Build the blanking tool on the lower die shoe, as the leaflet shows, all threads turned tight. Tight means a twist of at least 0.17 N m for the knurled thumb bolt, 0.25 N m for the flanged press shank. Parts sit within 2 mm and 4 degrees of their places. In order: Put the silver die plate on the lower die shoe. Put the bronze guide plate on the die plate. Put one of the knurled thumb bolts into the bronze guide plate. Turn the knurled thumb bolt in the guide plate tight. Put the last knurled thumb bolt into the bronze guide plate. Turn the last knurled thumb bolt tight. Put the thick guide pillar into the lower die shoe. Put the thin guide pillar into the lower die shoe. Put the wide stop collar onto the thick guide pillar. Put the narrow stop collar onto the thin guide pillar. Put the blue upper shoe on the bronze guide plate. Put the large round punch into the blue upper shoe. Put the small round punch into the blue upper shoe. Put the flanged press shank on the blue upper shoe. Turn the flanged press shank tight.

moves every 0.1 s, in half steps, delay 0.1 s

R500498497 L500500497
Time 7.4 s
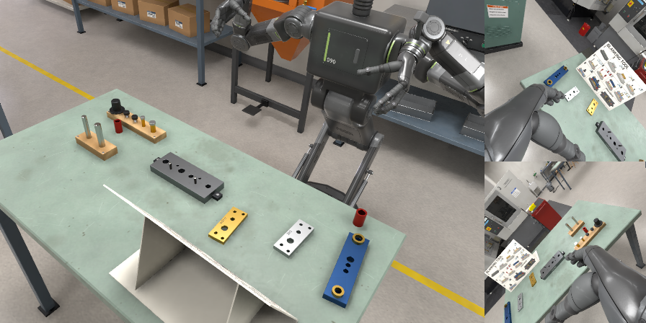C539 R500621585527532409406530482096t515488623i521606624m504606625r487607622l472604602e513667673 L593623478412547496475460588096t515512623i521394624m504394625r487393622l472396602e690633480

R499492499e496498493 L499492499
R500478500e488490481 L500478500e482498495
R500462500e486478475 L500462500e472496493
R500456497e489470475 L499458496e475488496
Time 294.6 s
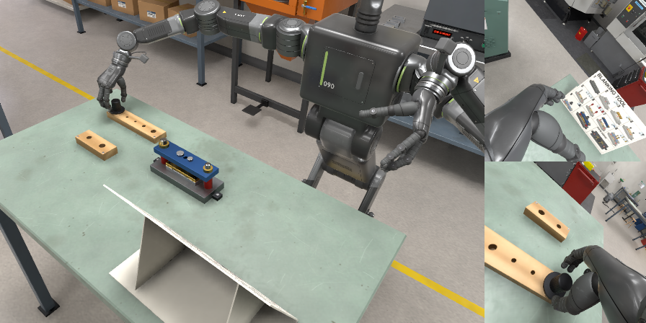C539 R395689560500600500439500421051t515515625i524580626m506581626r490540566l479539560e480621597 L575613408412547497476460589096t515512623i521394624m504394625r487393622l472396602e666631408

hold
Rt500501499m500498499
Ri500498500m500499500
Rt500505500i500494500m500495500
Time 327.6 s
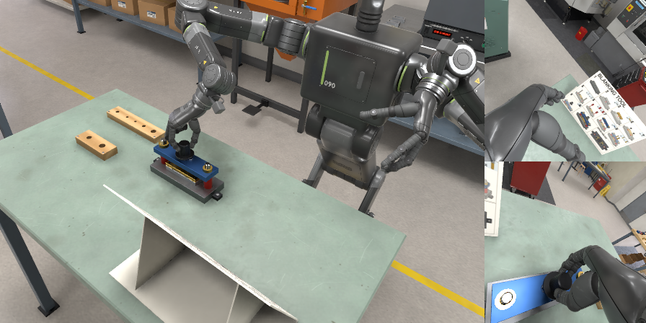C539 R468672475500600499401500490024t515527624i524566625m506566625r490543556l478542551e468603554 L575613408412547497476460588096t515512623i521394624m504394625r487393622l472396602e666630409

R500498502502588500500
R499498504500546500500
hold
hold
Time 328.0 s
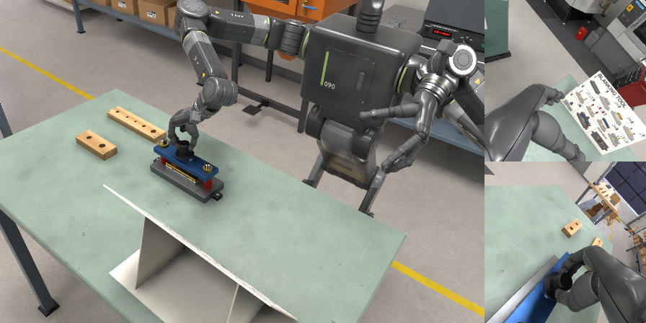C539 R468672475499600499408500539024t514526624i523565625m505566625r490543556l478542551e469602538 L575613407412547497476460588096t515512623i521394624m504394625r487393622l472396602e666630408

hold
R499496504502492498500t501510498i499496499m500496499
R499494504502484498500t499500500i500499500m500499500
R499494504500464500500t500499500i500501500m500501500
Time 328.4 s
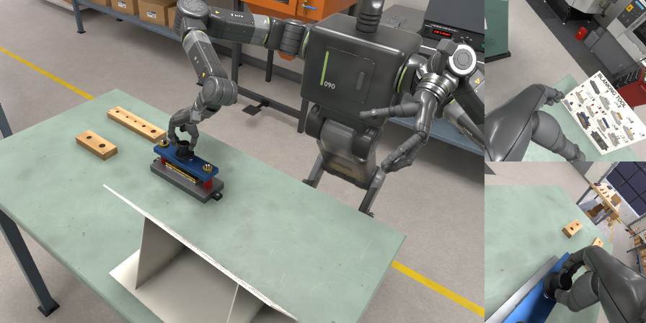C539 R468672475500600500407500538025t514526624i523566625m505566625r490543556l478542551e469602538 L575613408412547497476460588096t515512623i521394624m504394625r487393622l472396602e666630408

R501496504498442500500t499499500i500502500m500502500
R501498504498418500500t499499500i500502500m500503500e493502576
R502498502500402500500t499498500i500503500m500503500
R502498502500394500500t500497500i500503500m500503500
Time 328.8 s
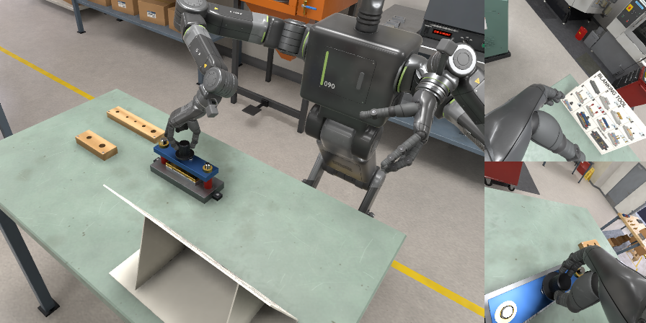C539 R468671476500600500401500490030t514523625i524568626m505568625r490543556l478542551e468602548 L575613408412547497476460589096t515512623i521394624m504394625r487393622l472396602e666630408

R502498502500394500500i500504500r500499501l500499501e506522602
R500500502498400500500t501499500m500502500r500500503l500500503
R500498500498404500500m501502500r500498506l500499504
R500498500498412500500r500499503l501498506
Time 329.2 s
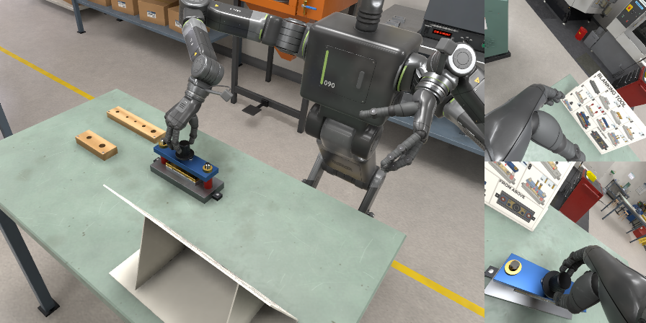C539 R468672476500600501434501425036t514521624i524572626m505571625r490543558l478542553e469606568 L575613408412547497476460589096t515512623i521394624m504394625r487393622l472396602e666630409

R502498500498422500500r501497504l501498503e509504533
R500498500498426500500r500499505l501500502
R498498498498428500500l500500502
R498498498498430500500r500500502e495522493
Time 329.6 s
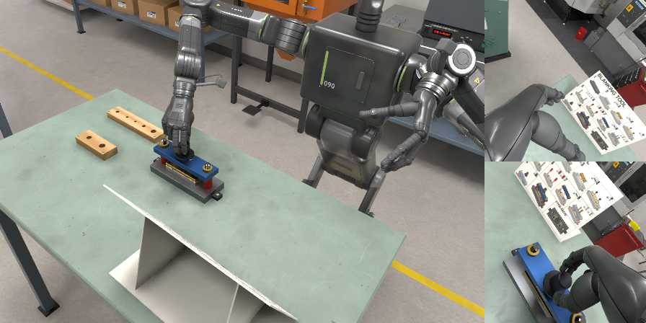C539 R468671476500600500486500401037t515521624i524572626m506572625r490540564l478540557e471608576 L575613408412547497476460589096t515512623i521394624m504394625r487393622l472396602e666630409

R500498498500430500500r500500501e491534484
R502498500500422500500l501499501e488540473
R502498500500410500500
R502498500500400500500
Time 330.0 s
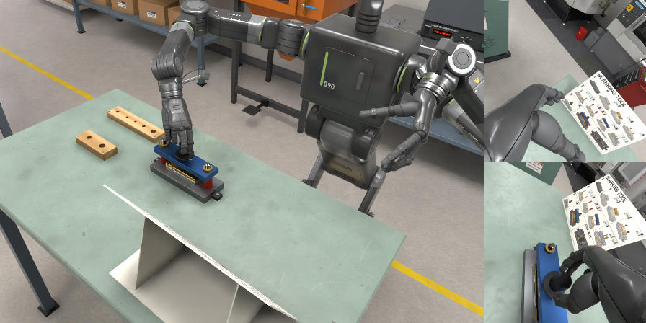C539 R468671476500600500540500408037t515521624i524572626m506572625r490540566l478539559e469614573 L575613408412547497476460589096t515512623i521394624m504394625r487393622l472396602e666630408

R500498498500396500500
R502498498500394500500
R502498500500392500500
R502498500502392500500e503496394
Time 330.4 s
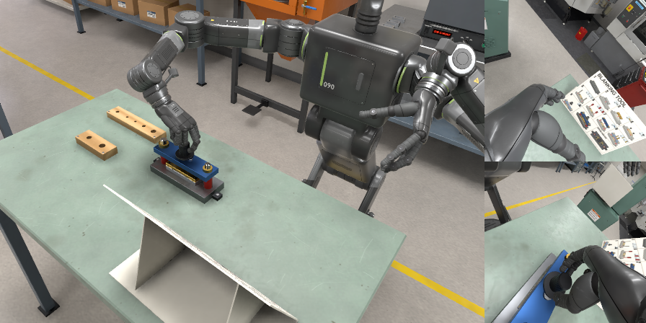C539 R468671476500600499592500461037t515521624i524572626m506572625r490540566l479539559e467617557 L575613408412547497476460589096t515512623i521394624m504394625r487393622l472396602e666631408

R502500500502392502500
R500498500502392502500e515490407
R500500502502392502500
R500498502501394504500e518472430
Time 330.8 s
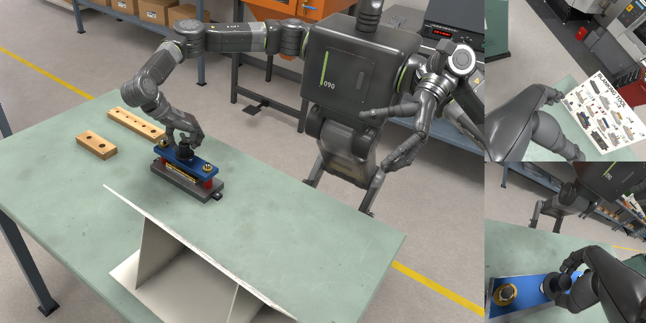C539 R468672475501600499593499538037t515521624i524572626m506572625r490540566l479539559e468616537 L575613408412547497476460588096t515512623i521394624m504394625r487393622l472396602e666630408

R502498502501394504500e517460442
R500498502502416502500e517460461
R500500502502456502500
hold
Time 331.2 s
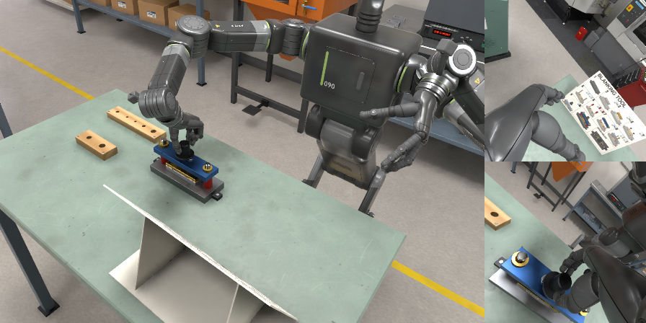C539 R468672475501600499551500586037t515521624i524572626m506572625r490540566l479539559e471610525 L575613408412547497476460588096t515512623i521394624m504394625r487393622l472396602e666630408

hold
hold
hold
Rt500503500i500496500m500498500
R502496502500502500500t500505500i500494500m500495500
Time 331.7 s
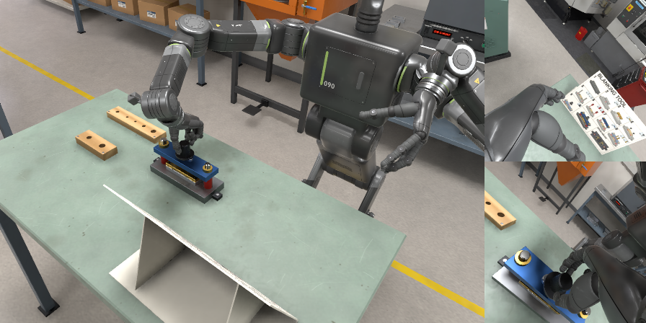C539 R468672475500600500549500587037t515521624i524572626m506572625r490540566l479539559e472610525 L575613408412547497476460588096t515512623i521394624m504394625r487393622l472396602e666630408

R502496502500504500500t500505500i500494500
R502498502500508500500t500505500i500494500m500495500
R502498502500514500500t501500500i500493500m500495500
R502498502500526500500t501501499i500498499m500499500
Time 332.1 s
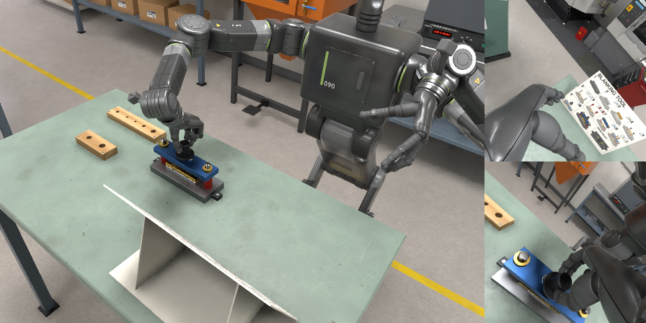C539 R468672475500600500550500586028t515524625i524567626m506568625r490540566l479539559e472610525 L575613408412547497476460588096t515512623i521394624m504394625r487393622l472396602e666630408

R500500502500558500500t501509498i499495498m500497499r500500499l500500499e495504521
R500500500498592500500t502518495i499493497m500495497r500500497l500500497
R500498502498608500500t502521495i498491497m499493497l501500497
R502498502498610500500t503519495i498490497m499492497r500500497e482504578 Le500500500
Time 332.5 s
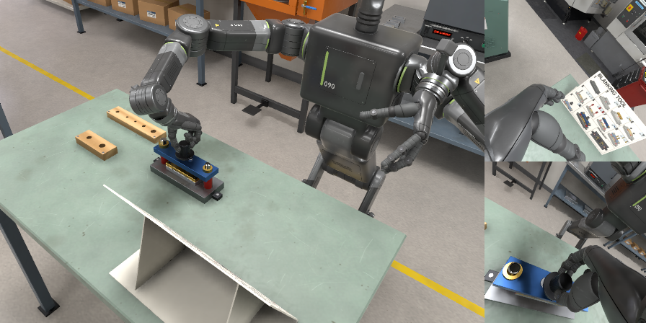C539 R468672475499600500581500558026t514526624i524565625m507567625r490540565l479539558e470611529 L575613408412547497476460588096t515512623i521394624m504394625r487393622l472396602e666630408

R502498502498612500500r500500497l501501498
R502498502498612500500i498489497m500491497l501500498e490496600
R502498502500610500500t504519495r500500497l500500498
R502498502500610500500r500500497l500500498
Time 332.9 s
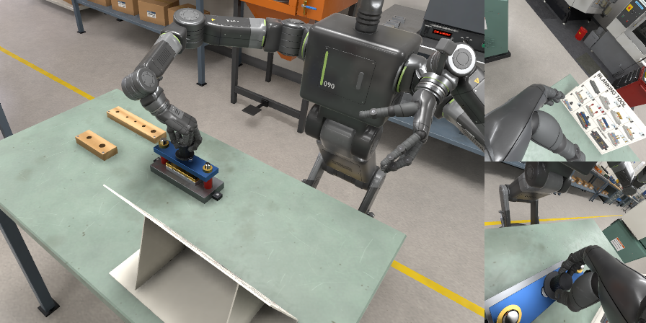C539 R468672476499600500600501491024t514527624i524565625m506567625r490540562l479540556e467611548 L575613408412547497476460589096t515512623i521394624m504394625r487393622l472396602e666630408

R500498502498610500500e509492598
R500498502498606500500r500501497l500501498
R500498502498594502500e515486571
R500498502500580502500
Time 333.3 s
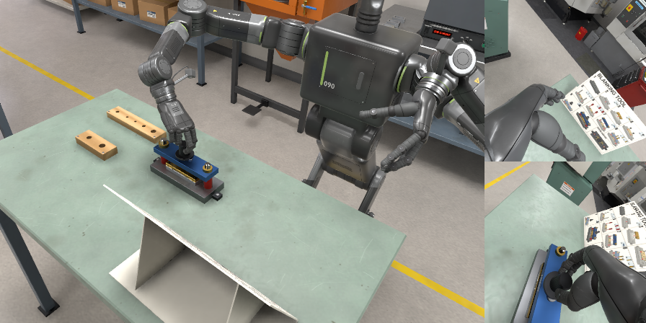C539 R468672476500600501555500416024t514527624i524566626m506567625r490540558l479540553e468610568 L575613408412547497476460589096t515512623i521394624m504394625r487393622l472396602e666630408

R500498502500574502500r500501499l500501499
R500498502500572502500
R502498502500570500500
R502498502500570500500i498488496m500490496r499502499l500501499e501508506
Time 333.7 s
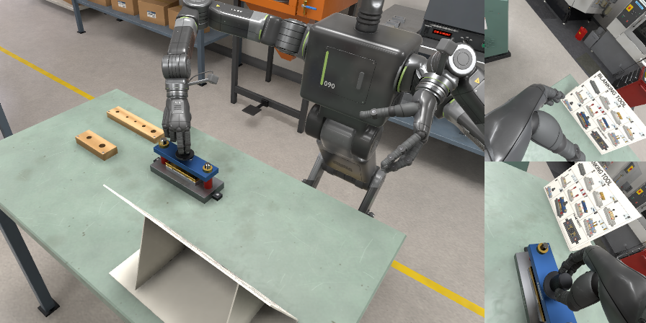C539 R468672476500600500508500400024t515527624i524566626m506567625r490541557l478541552e470608576 L575613408412547497476460589096t515512623i521394624m504394625r487393622l472396602e666630408

R500498502500574500500
R500498502500580500500
R500498500500584500500
R500498500500592500500
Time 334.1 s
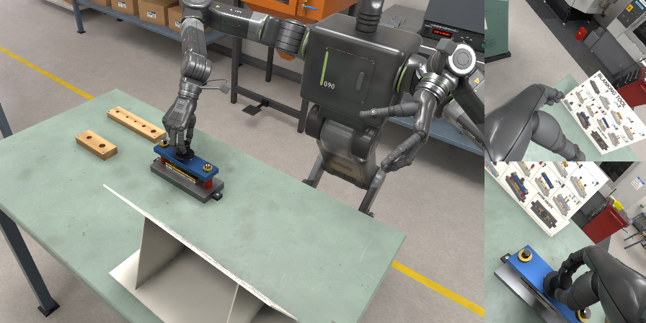C539 R468672476500600500450500413024t515527624i524566625m507567625r490543556l478542551e470608574 L575613408412547497476460589096t515512623i521394624m504394625r487393622l472396602e666630408

R500498500500604500500e488480409
R500498500500612500500
R500498502500612500500e499482387
R500498502502612500500
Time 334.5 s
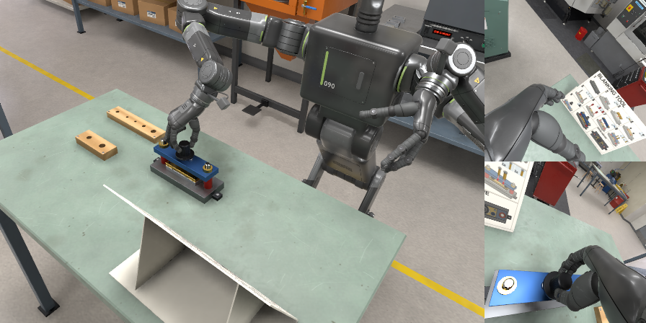C539 R468672475500600499405500468024t515527624i524566625m507566625r490543556l478542551e468605557 L575613408412547497476460589096t515512623i521394624m504394625r487393622l472396602e666630408

R500498502502608500500e510494400
R502496502502570500500
R501496504502528500500
hold
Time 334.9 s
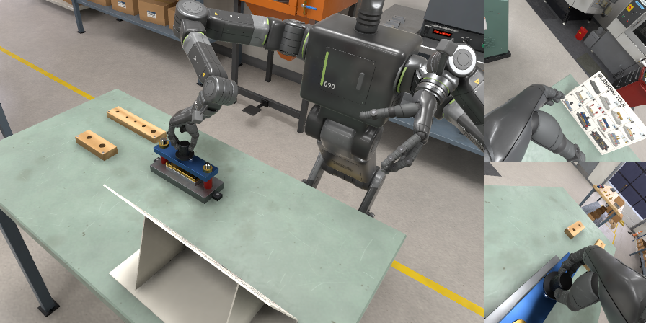C539 R468672475500600500407500537024t515527624i524566625m507566625r490543556l478542551e469604539 L575613407412547497476460588096t515512623i521394624m504394625r487393622l472396602e666630408

hold
R500496502500494502500t502516496i499491498m499493497
R500494502500484502500t501506499i499497499m500497499
R500494502500464500500t500499500i500501500m500501500
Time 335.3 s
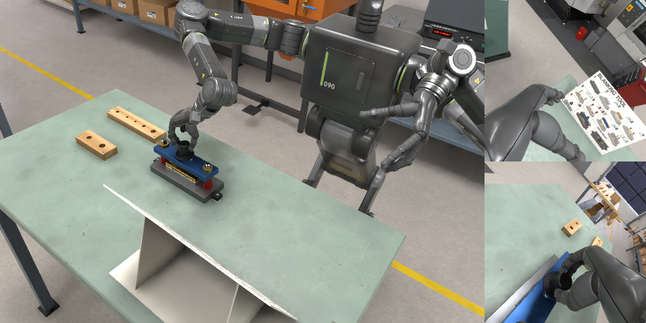C539 R468672475500600500408500539024t515527624i524566625m507566625r490543556l478542551e469604538 L575613408412547497476460589096t515512623i521394624m504394625r487393622l472396602e666630408

R500496502500442500500t499499500
R502496502498422500500t499499500i500501500m500502500e494498572
R501498504498408500500t499499500i500502500m500502500
R501498504500398500500t499496500i500505500m500505500r500500501l500500501
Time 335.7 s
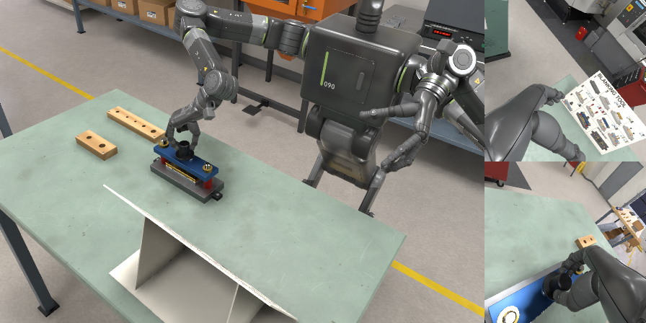C539 R468672475500600500400500500029t515524625i524567625m506568625r490543556l478542551e468604548 L575613408412547497476460588096t515512623i521394624m504394625r487393622l472396602e666630408

R502498502500396500500m500504500r500499504l500498504e506518602
R502498500500398500500t500498500l501497504
R500498500498402500500r500498506l501499503
R500498500498412500500r500500504l501498503
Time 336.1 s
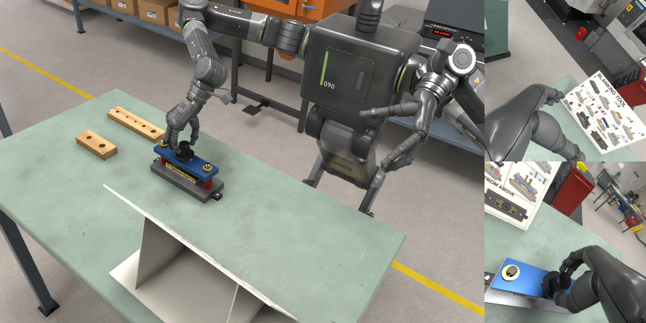C539 R468672476500600501426500432037t515521625i524572625m506572625r490542559l478540554e469607568 L575613408412547497476460589096t515512623i521394624m504394625r487393622l472396602e666630408

R500498500498418500500r500500504l501498503e510504539
R500498500498424500500r500500502l501499503
R500496500498428500500r500500502
R500498500498430500500r500500502
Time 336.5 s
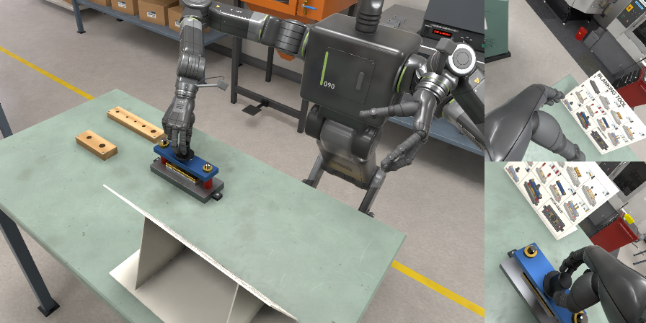C539 R468672476499600500479500402037t515521625i524572625m506572625r490541564l479538557e471609576 L575613408412547497476460589096t515512623i521394624m504394625r487393622l472396602e666630408

R500500498500426500500l500500501e491526484
R500500500500422500500r500499501e488538473
R500502500500420498500l500500501
R500500498498444500500
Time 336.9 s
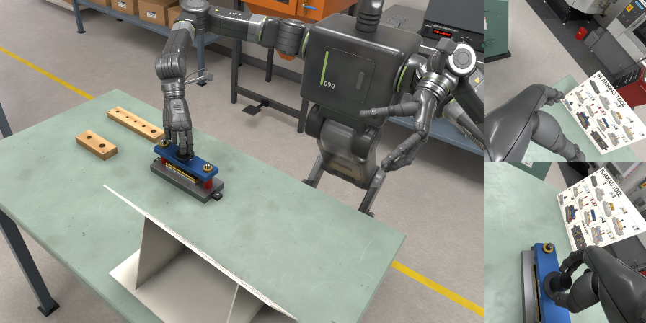C539 R468672476499600500531500405037t515521625i524572625m506572625r490541566l479538559e469614573 L575613408412547497476460589096t515512623i521394624m504394625r487393622l472396602e666630408

hold
hold
R503498503
Rt500504500i500497500m500498500
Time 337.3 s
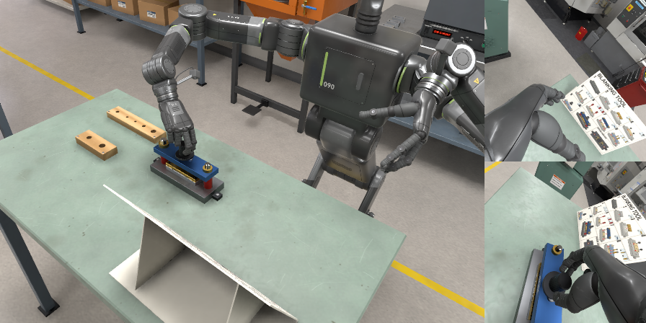C539 R468672475500600499553499415037t515521625i524572625m506572625r490540566l479539559e468615569 L575613408412547497476460589096t515512623i521394624m504394625r487393622l472396602e666631408

Rt500506500i500495500m500495500
Rt500506500i500495500
R502498500500504500500t500506500i500494500m500495500
R502498500500508500500t500501500i500494500m500499500
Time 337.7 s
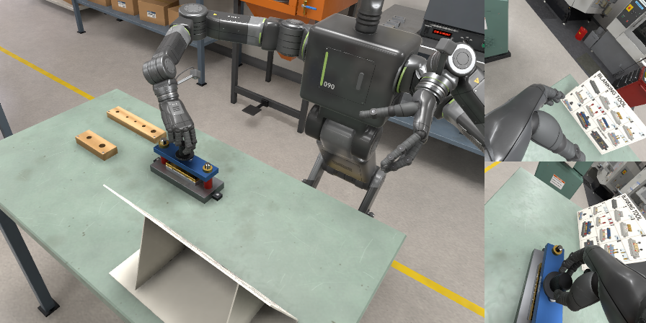C539 R468672476500600499553499415029t515525625i524568626m506569625r490540566l479539559e468615569 L575613408412547497476460589096t515512623i521394624m504394625r487393622l472396602e666631408

R502498502500514500500t500507498i499497499m500497499
R502500502500522500500t501515496i498495498m500494498r500500497l500501498
R500500500500542500500t502517495i498494497m500493497l501500497
R500498500500564500500t503515496i499494498r500500497l501501497
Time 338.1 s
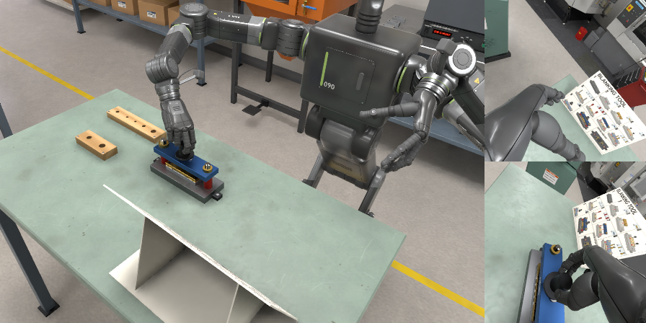C539 R468672476500600499544500410026t514527624i524566625m506568625r490540565l479539559e469615572 L575613408412547497476460589096t515512623i521394624m504394625r487393622l472396602e666631408

R500498500500576500500t503515496i499492498m499492497r500500497l501501497
R502498500500578500500r500500497
R502498500500576500500t503516496i498491498r500500497l500500498
R500498500500578500500t503518495i498490498m500490497r500500497l500500498
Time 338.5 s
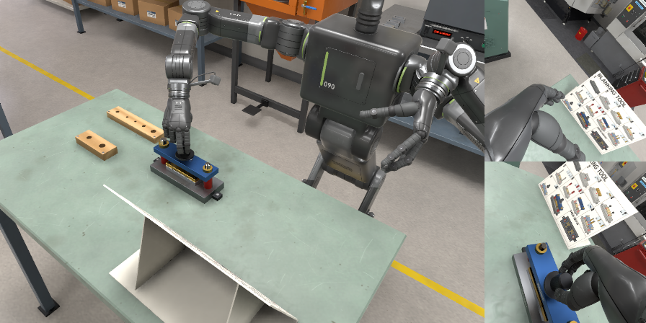C539 R468672476500600500495500400025t514528624i524567625m506568625r490540561l479540555e470614577 L575613408412547497476460589096t515512623i521394624m504394625r487393622l472396602e666631408

R500498500500584500500t504520494i498489497l500500498
R500498500500588500500r500501497l500501498
R500498500500594500500
R500498502500604500500t502520494l500501499
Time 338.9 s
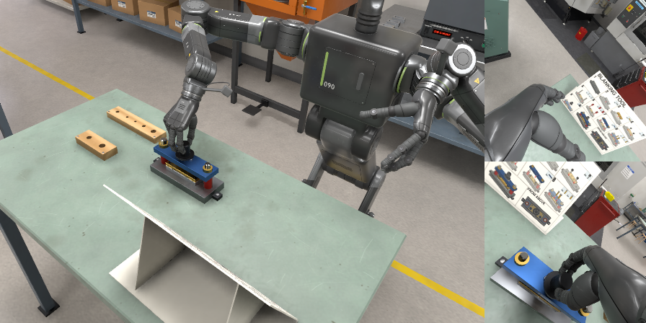C539 R468672476500600500440500420025t515528624i524567625m506568625r490540558l479540553e469614573 L575613408412547497476460589096t515512623i521394624m504394625r487393622l472396602e666631408

R500498502500610500500e488488397
R498498502500610500500r500501499l500501499
R498498502500610500500
R500498502500610500500e508490399
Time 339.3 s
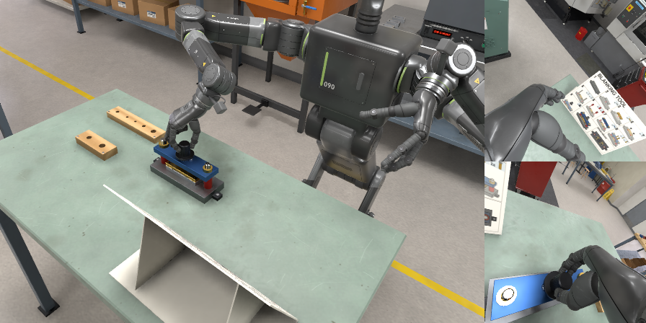C539 R468672475500600499403500475025t515528624i524567625m506567625r490541557l478541552e467612554 L575613408412547497476460588096t515512623i521394624m504394625r487393622l472396602e666630408

R501498504502580500500r499502499e511480425
R501498504502534500500
hold
hold
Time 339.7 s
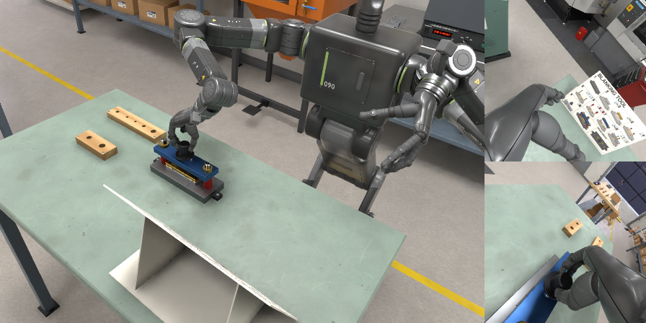C539 R468672475500600500408500539024t515528624i524566625m506567625r490543556l478542551e468610539 L575613407412547497476460588096t515512623i521394624m504394625r487393622l472396602e666630408

R499496504500494500500t503518495i499490498
R499494504500484500500t501508498i499496499m500496499
R499494504500464500500t499500500i500501500m500501500
R499496504500442500500t499499500
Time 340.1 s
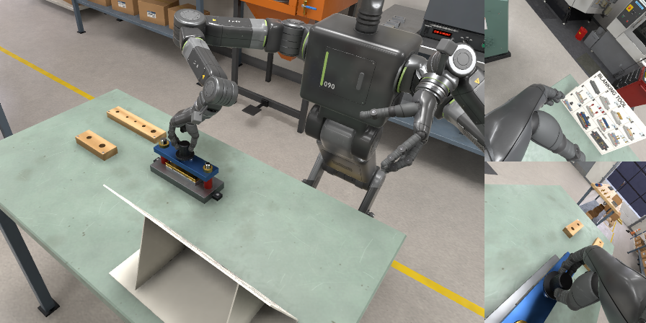C539 R468672475500600500407500537025t516527625i524566626m506567625r490543556l478542551e468610540 L575613408412547497476460589096t515512623i521394624m504394625r487393622l472396602e666630408

R500496502500420500500t498499500i500502500m500502500e493496574
R502496502498406500500t499499500i500502500m500503500
R502498502498400500500t499497500i500504500m500504500
R502498502500400502500t499495499r500498504l501498504e508506602
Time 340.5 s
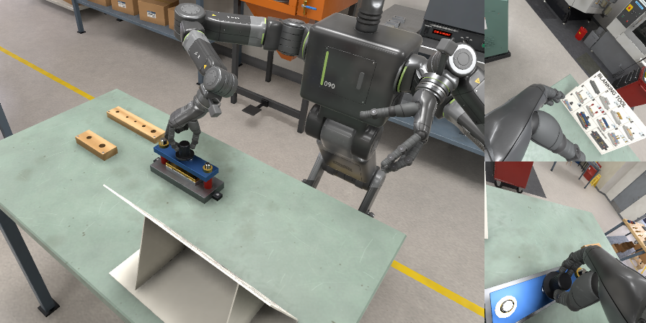C539 R468672475500600500400500492029t515525625i524569626m506569625r490543556l478542551e467610554 L575613408412547497476460589096t515512623i521394624m504394625r487393622l472396602e666630408

R500496500498400502500t500497500r500499503l500499503
R502496500498400500500t500499500r500498507l501498506
R500496500498406500500r500499504l500499503
R500496500498412502500r500500504l500500503e511502541
